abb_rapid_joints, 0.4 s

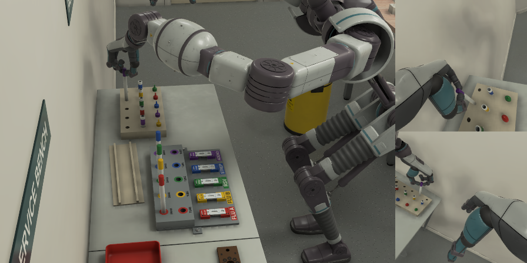R joints 143 52 -74 121 80 -96 66, 659 -160 283, 0 0 -100, 100 0 0, 119, tips 21 -14 152, 30 130 154, 6 130 155. L joints 136 44 -92 95 91 -55 11, 845 101 130, 4 -3 -100, -75 66 -5, 2, tips 24 -41 134, 27 -71 136, 8 -55 92. Torso joints 286. Camera 792 1739 1014, -10 -82 -57, -99 11 1
T_ROB_R: MoveAbsJ [142.7,52.3,-73.5,120.8,79.6,-96.4,66.2], vmax, fine, tool0;
T_ROB_R: g_MoveTo 119.0;
T_ROB_R: Set_thumb [21.3,-13.6,151.9];
T_ROB_R: Set_index [29.9,129.6,153.6];
T_ROB_R: Set_middle [5.8,130.3,154.5];
T_ROB_L: MoveAbsJ [136.2,44.3,-92.1,95.0,90.6,-55.1,11.4], vmax, fine, tool0;
T_ROB_L: g_MoveTo 1.7;
T_ROB_L: Set_thumb [23.9,-40.6,134.1];
T_ROB_L: Set_index [27.0,-70.8,136.0];
T_ROB_L: Set_middle [8.1,-54.5,92.4];
Set_torso [285.7];

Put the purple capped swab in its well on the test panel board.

T_ROB_R: Set_thumb [21.2,-13.5,151.9];
T_ROB_L: MoveAbsJ [136.6,44.3,-91.7,94.8,91.0,-55.8,11.1], vmax, fine, tool0;
T_ROB_L: g_MoveTo 0.0;
T_ROB_L: Set_thumb [24.0,-44.1,132.3];
T_ROB_L: Set_index [27.3,-66.7,134.1];
T_ROB_L: Set_middle [9.1,-54.5,88.4];
